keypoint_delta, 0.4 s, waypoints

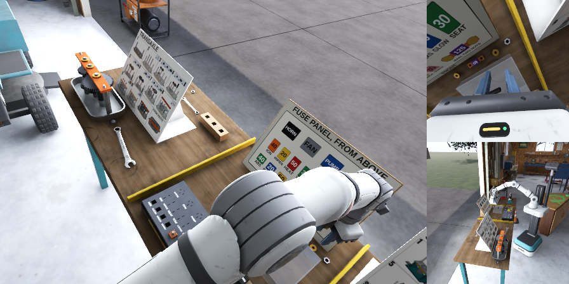R 388 647 316, -1 100 0, 17 0 -99, 30. Base. Camera 774, 9 71 70, 99 -13 0

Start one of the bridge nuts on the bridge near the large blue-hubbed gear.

R553583474497500500507501502 B500500500
